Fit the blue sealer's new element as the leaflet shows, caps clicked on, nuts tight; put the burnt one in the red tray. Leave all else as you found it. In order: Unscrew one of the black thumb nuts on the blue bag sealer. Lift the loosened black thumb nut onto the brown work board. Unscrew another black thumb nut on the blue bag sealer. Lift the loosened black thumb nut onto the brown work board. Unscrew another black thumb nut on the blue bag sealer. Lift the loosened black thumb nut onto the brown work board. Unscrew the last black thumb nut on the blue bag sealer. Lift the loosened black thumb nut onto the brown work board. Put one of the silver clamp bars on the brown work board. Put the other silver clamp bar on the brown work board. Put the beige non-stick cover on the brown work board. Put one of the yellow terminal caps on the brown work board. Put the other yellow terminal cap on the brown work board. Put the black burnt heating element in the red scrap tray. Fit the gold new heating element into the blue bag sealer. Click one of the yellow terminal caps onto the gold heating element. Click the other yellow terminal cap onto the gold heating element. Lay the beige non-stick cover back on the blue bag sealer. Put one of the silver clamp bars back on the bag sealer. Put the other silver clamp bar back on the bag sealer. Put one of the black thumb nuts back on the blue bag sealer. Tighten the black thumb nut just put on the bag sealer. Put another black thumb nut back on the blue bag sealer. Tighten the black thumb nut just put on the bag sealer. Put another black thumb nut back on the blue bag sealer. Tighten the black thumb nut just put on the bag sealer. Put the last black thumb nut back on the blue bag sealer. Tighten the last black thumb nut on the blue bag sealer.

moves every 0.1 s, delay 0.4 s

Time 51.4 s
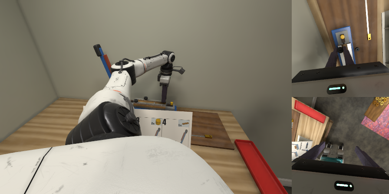C532 R594532227500600500519500402128e570498165 L528616421500600500480500402025e479549363 E580532

L500500500500545501500
L500500500500553500500
L500500500500554500500
L500500500500554500500
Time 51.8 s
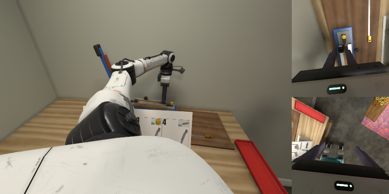C532 R594532227500600500519500402128e570498165 L528616421500600500477500403035e479549363 E580532

L500500499500555500500
L499500500500555500500
L500500500500554501500
L500500500500554501500
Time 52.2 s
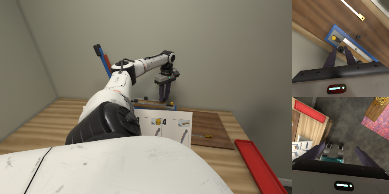C532 R594532227500600500519500402128e570498165 L528615421500600500414500449035e479549363 E580532

L500500500500555500500
L500500500500555500500
L500500500500554500500
L500500500500554501500
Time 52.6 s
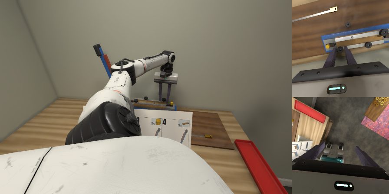C532 R594532227500600500519500402128e570498165 L528616421500600500405500530035e479549363 E580532

L500500500500554501500
L500500500500555500500
L500500500500555500500
L500500500500554500500
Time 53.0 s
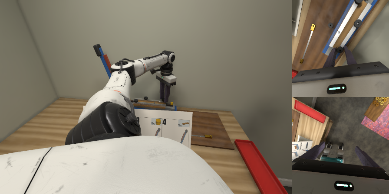C532 R594532227500600500519500402128e570498165 L528616421500600500458500591035e479549363 E580532

L500500500500554500500
L500500500500555500500
L500500500500551500478
L500500500500531500500
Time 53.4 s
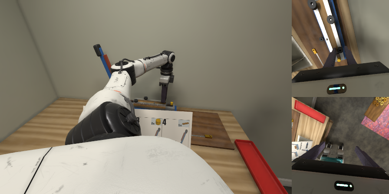C532 R594532227500600500519500402128e570498165 L528615421500600500540500592035e479549363 E580532

hold
L500500500500502500500
hold
hold
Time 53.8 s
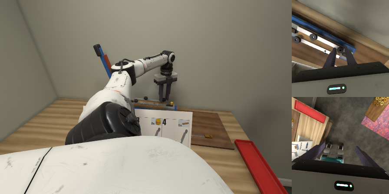C532 R594532227500600500519500402128e570498165 L528616421500600500592500539035e479549363 E580532

hold
hold
L500500501500476500500
L500500501500453500500
L500500501500446500500
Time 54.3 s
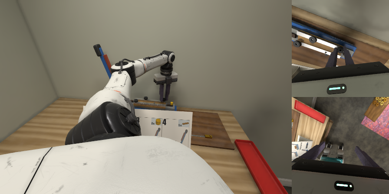C532 R594532227500600500519500402128e570498165 L528615421500600500594500535025e479549363 E580532

L501500501500445500500
L501500501500445500500
L501500501500445500500
L501500501500445500500
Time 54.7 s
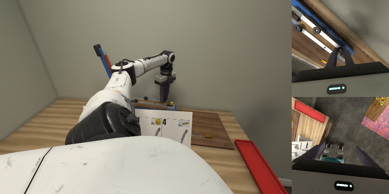C532 R594532227500600500519500402128e570498165 L528615421500600500569500572025e479549363 E580532

L501500501500444500500
L501500501500444500500
L501500501501445500500
L501500501501445500500
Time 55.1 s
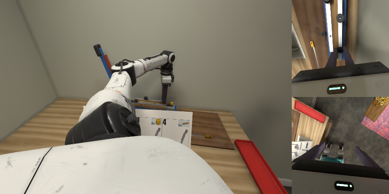C532 R594532227500600500519500402128e570498165 L528615421500600500493500600025e479550363 E580532

L501500502501445500500
L501500502501445500500
L500500502501445500500
L500500502501445500500
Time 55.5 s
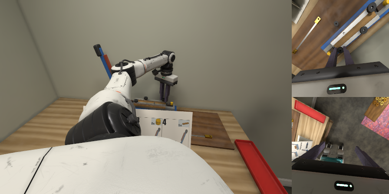C532 R594532227500600500519500402128e570498165 L528615421500600500415500553025e480550363 E580532

L500500502501444500500
L500500502501444500500
L500500502501445500500
L500500501501445500500
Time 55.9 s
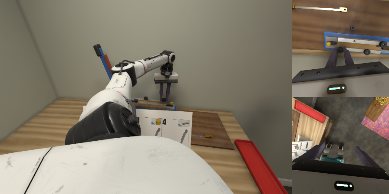C532 R594532227500600500519500402128e570498165 L528615421500600500402500483025e480550363 E580532

L500500501501449500510
L500500501500468500500
Le500495501
hold
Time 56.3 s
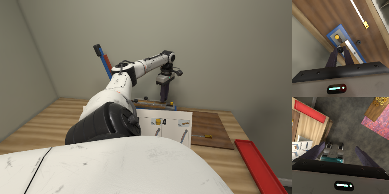C532 R594532227500600500519500402128e570498165 L528615421500600500447500415025e480551363 E580532

L500499501501504500500
L500500500500523500500
L500500500500544500500
L500501500500553500500
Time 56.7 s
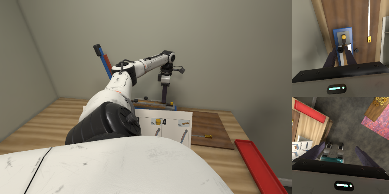C532 R594532227500600500519500402128e570498165 L528615421500600500484500401035e480549363 E580532

L500500500500554500500
L500500500500555500500
L500500500500555500500
L500500500500554501500
